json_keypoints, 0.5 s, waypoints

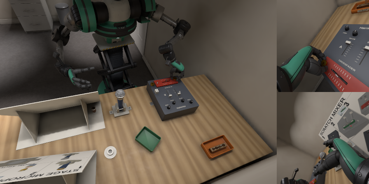R 393 -299 213, 45 88 16, 89 -46 0, 96, tips 15 -12 123, 21 106 124, 4 106 125, -13 107 122, -28 104 102. L 515 207 101, 2 -1 -100, -59 -81 0, 20, tips 15 -30 125, 24 -64 126, 7 -65 126, -10 -40 66, -22 -39 60. Base. Camera 978 -385 744, -54 37 -76, 48 87 8
{"right": {"points": [338.9, -404.2, 193.3, 341.7, -272.4, 212.4, 444.8, -325.7, 212.9], "thumb": [14.9, -12.0, 123.1], "index": [21.1, 105.6, 124.2], "middle": [3.9, 106.3, 125.3], "ring": [-12.6, 106.7, 121.6], "little": [-28.1, 104.4, 102.2]}, "left": {"points": [512.7, 208.4, 220.8, 502.9, 191.2, 100.8, 526.5, 223.3, 100.9], "thumb": [14.8, -29.6, 124.9], "index": [23.7, -64.1, 125.5], "middle": [6.6, -64.6, 125.9], "ring": [-10.2, -40.2, 65.7], "little": [-21.5, -38.8, 59.5]}, "base": [0.0, 0.0, 0.000]}

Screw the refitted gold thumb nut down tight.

{"right": {"points": [338.8, -404.2, 193.2, 341.6, -272.3, 212.4, 444.6, -325.6, 212.9]}, "left": {"points": [514.3, 208.3, 220.3, 505.7, 201.1, 100.3, 524.5, 213.9, 100.4], "thumb": [15.6, -42.6, 120.8], "index": [22.8, -57.7, 123.5], "middle": [5.6, -58.4, 122.9], "ring": [-10.2, -40.2, 61.4], "little": [-20.2, -39.3, 56.0]}}
